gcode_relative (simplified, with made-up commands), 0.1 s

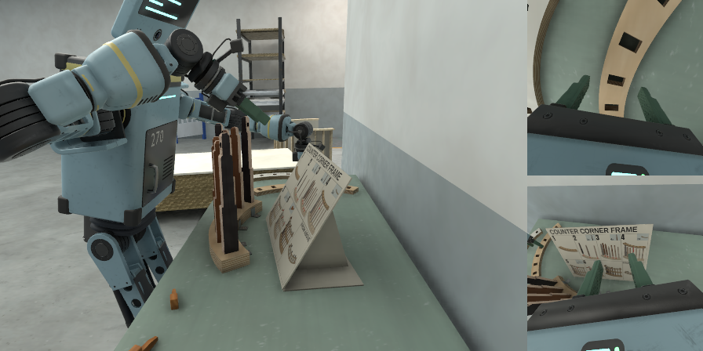R 436 -296 389, 70 32 -64, 42 -91 0, 44. L 544 389 51, 0 1 -100, 9 -100 -1, 82. Base. Camera 518 -1052 471, -10 96 -27, 100 9 -2

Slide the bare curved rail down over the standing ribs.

T2 G91 G1 X-0.7 Y-0.1 Z-9.0
